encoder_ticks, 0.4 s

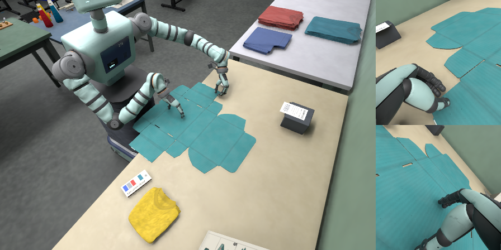R joints 46 10 -44 112 47 -136 110, 472 0 797, 3 0 -100, 100 -9 3, 81, tips 12 -11 103, 18 88 105, 4 90 105. L joints 51 54 -31 80 102 -74 37, 598 247 798, -26 -39 -89, -95 25 17, 12, tips 12 -27 105, 18 -51 105, 3 -51 106. Torso joints 173. Base. Camera 936 -530 1579, -36 49 -79, 84 55 -4
2568,2159,1552,3317,2579,501,3302,81,12,-11,103,18,88,105,4,90,105,2629,2666,1694,2964,3203,1207,2471,12,12,-27,105,18,-51,105,3,-51,106,173,0,0,2048

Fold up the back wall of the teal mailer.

2578,2187,1542,3326,2591,544,3261,81,12,-11,103,18,89,105,4,89,106,2571,2714,1706,3056,3165,1246,2547,12,12,-27,104,18,-51,105,3,-52,106,173,0,0,2048
